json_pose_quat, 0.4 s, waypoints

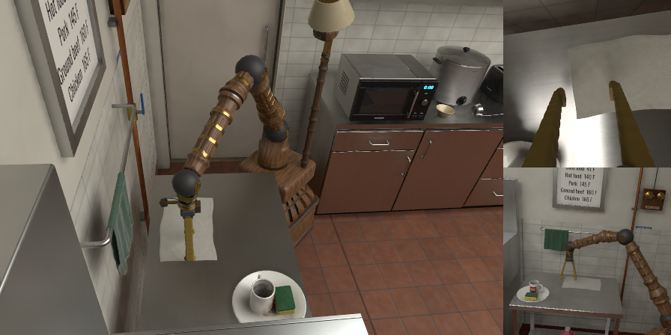R 949 230 52, 0 1 -100, -70 -71 -1, 112. Camera 1641 967 1273, -64 -44 -63, -61 79 7
{"arm": {"position": [0.949, 0.230, 0.052], "rotation": [0.004, -0.925, 0.379, 0.001], "gripper": 0.112}}

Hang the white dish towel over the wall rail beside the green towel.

{"arm": {"position": [0.949, 0.227, 0.046], "rotation": [0.001, -0.926, 0.377, 0.000]}}
